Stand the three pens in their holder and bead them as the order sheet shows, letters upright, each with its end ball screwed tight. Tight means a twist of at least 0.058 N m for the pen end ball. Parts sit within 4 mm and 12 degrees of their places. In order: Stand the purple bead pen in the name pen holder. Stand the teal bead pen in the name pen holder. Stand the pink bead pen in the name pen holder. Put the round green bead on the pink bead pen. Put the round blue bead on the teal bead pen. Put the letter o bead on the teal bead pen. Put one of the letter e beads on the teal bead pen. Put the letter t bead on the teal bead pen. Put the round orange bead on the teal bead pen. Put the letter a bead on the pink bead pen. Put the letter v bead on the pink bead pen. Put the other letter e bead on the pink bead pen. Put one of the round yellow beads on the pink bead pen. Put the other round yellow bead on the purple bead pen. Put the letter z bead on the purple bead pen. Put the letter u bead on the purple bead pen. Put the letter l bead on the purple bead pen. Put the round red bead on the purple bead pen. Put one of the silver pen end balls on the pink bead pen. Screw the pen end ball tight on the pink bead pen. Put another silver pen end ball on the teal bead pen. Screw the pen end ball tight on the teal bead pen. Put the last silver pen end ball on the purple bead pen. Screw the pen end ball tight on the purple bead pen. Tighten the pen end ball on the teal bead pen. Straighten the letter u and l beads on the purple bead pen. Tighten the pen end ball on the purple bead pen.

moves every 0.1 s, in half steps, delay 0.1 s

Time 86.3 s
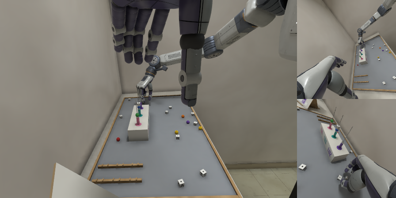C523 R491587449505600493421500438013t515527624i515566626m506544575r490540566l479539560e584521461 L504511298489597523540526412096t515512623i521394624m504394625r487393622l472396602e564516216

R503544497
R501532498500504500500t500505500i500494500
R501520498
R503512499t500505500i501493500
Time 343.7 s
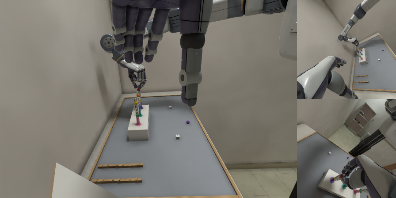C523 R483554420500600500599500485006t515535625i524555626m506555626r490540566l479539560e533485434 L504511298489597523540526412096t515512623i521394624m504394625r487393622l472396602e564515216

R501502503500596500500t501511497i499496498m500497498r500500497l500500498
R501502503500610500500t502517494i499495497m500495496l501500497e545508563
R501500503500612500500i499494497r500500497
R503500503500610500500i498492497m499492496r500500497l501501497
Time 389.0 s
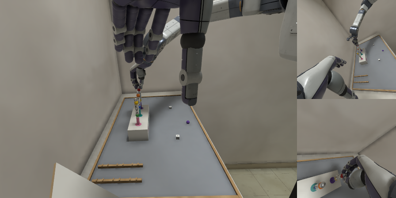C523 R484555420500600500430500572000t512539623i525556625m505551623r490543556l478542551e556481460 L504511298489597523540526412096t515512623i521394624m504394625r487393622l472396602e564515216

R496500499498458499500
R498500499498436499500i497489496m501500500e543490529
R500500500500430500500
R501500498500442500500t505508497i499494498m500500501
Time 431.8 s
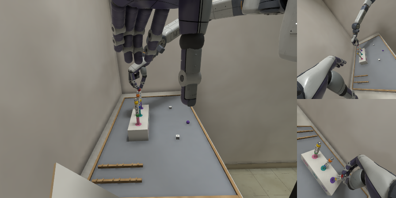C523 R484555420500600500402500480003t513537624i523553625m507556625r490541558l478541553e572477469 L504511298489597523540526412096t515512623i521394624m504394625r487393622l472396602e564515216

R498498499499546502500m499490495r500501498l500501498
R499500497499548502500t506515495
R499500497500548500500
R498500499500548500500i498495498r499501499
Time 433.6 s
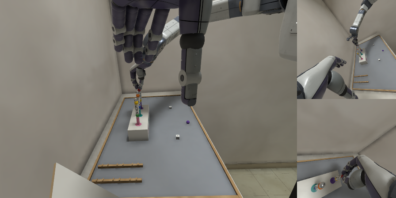C523 R484555420499600500431500572003t514536624i524552624m507556625r490543556l478542551e556482460 L504511298489597523540526412096t515512623i521394624m504394625r487393622l472396602e564515216

R500500500500442500500e539490527
R502500501498432499500
R502500501498434499500t503512496i499496499m499492496
R500500500500454500500t500504499i499498499m500498499
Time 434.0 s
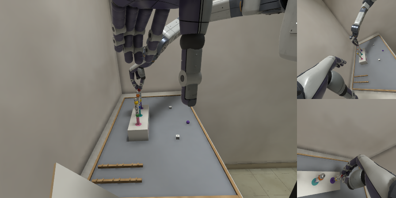C523 R484555420500600500408500539003t517536624i524553625m507555624r490543556l478542551e565480466 L504511298489597523540526412096t515512623i521394624m504394625r487393622l472396602e564515216

R501500498499476502500t498498500i500500499m500502500
R499500497499490502500t498496500i500502499m500504500
R500500500t499495500i500504500m500505500
Rt499491500i500512501m500510501r500498503l501498502
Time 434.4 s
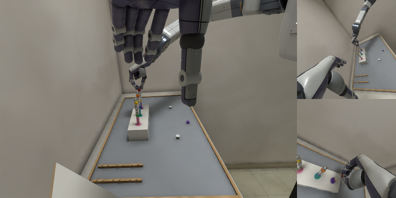C523 R484555420499600500403500522008t515533624i524555624m507558625r490543556l478542551e567480467 L504511298489597523540526412096t515512623i521394624m504394625r487393622l472396602e564515216

Rt500494500i500510501r500498506l500499503
Rt500497500m499505500r500499504l501498506
R500496500i500503500r500500503
R504476500r500500502l500500502
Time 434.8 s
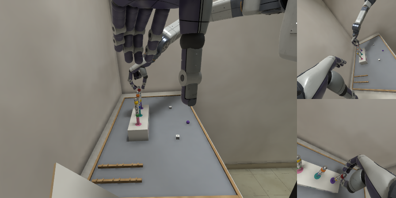C523 R484555420499600500403500523024t515527624i524566625m507567625r490541561l479540556e568480467 L504511298489597523540526412096t515512623i521394624m504394625r487393622l472396602e564515216

R513454499t500495500i500506500m500505500l500500502e516478510
R544450495t500493500i499507500m500507500r500500502
R576458490t500494500r500500502
R592466487t500490500i500509500m500509500r500500502l500500501
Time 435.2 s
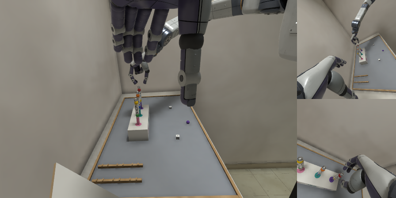C523 R490546419499600500403499523035t515522624i524572625m506572625r490541563l478539558e575477471 L504511298489597523540526412096t515512623i521394624m504394625r487393622l472396602e564515216

R592468487t500495500i500505500m500505500r500500502l500500501
R578476490t500490500i500510500m500510500
R558482492r500499501
R532490495i500505500
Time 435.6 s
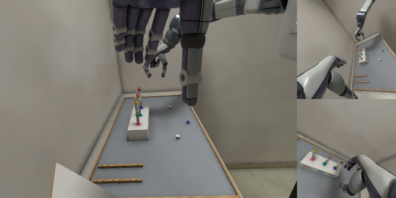C523 R509540417499600500403499523053t515513624i524581625m506581625r490541565l478539559e587477475 L504511298489597523540526412096t515512623i521394624m504394625r487393622l472396602e564515216

hold
R500500500
R500500500501500498500
R500500500
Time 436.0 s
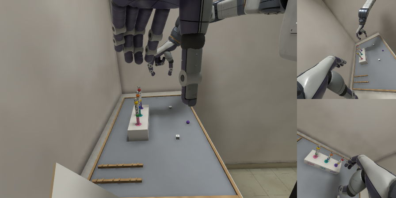C523 R511539416499600500403499523060t515510624i524584625m506585625r490540566l478539559e588477475 L504511298489597523540526412096t515512623i521394624m504394625r487393622l472396602e564515216

hold
hold
hold
hold
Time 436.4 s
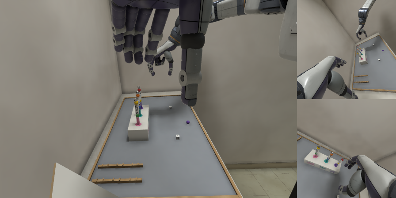C523 R511539416500600500403500523060t515510624i524584625m506585625r490540566l478539559e588477475 L504511298489597523540526412096t515512623i521394624m504394625r487393622l472396602e564515216

hold
hold
hold
hold
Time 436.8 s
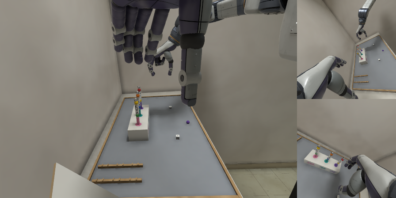C523 R511539416500600500403500523060t515510624i524584625m506585625r490540566l478539559e588477475 L504511298489597523540526412096t515512623i521394624m504394625r487393622l472396602e564515216

done
